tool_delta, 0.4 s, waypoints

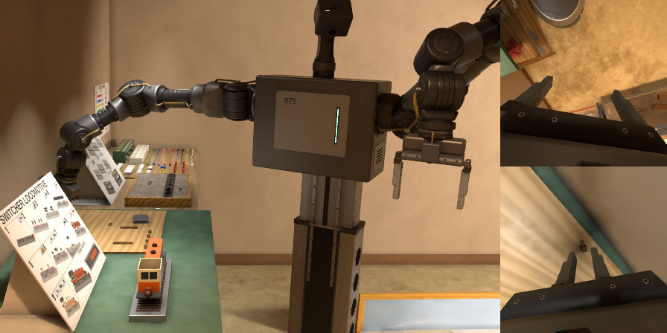R -635 542 1680, -31 94 14, -87 -34 36, 28. L 361 256 981, 0 100 0, 89 0 -45, 110. Base. Camera 605, 1 21 98, 100 -4 0

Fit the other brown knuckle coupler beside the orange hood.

R499500535500500500500 L500500500 B500500500
